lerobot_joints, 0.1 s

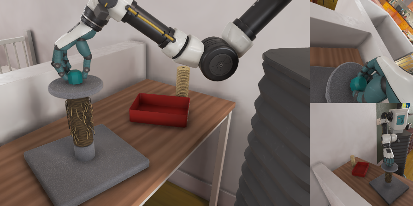R joints 33 5 92 6 -88 -2, 586 -256 300, 0 0 -100, 100 4 0, 31, tips 15 23 124, 21 68 125, 4 68 125, -12 63 122, -27 65 109. Torso joints 437. Base. Camera 455 419 536, -12 -89 -44, -99 12 1
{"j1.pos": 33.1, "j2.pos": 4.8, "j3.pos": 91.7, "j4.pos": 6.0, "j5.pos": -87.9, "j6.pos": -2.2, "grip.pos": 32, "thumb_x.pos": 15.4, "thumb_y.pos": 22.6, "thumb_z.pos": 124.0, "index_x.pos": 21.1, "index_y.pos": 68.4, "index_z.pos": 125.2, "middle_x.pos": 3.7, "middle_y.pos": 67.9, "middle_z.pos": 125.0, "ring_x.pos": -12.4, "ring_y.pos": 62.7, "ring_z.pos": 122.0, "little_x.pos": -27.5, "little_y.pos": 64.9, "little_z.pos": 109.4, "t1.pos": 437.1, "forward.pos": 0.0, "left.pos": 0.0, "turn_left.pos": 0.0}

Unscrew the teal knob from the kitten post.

{"j1.pos": 36.5, "j2.pos": 12.1, "j3.pos": 87.8, "j4.pos": 29.2, "j5.pos": -91.5, "j6.pos": -24.5, "grip.pos": 16, "thumb_x.pos": 17.3, "thumb_y.pos": 46.6, "thumb_z.pos": 117.0, "index_x.pos": 20.4, "index_y.pos": 54.8, "index_z.pos": 122.2, "middle_x.pos": 4.0, "middle_y.pos": 63.1, "middle_z.pos": 122.8, "ring_x.pos": -12.4, "ring_y.pos": 62.6, "ring_z.pos": 122.0, "little_x.pos": -27.4, "little_y.pos": 64.9, "little_z.pos": 109.4, "t1.pos": 437.2, "forward.pos": 0.2, "left.pos": 0.1, "turn_left.pos": 0.0}
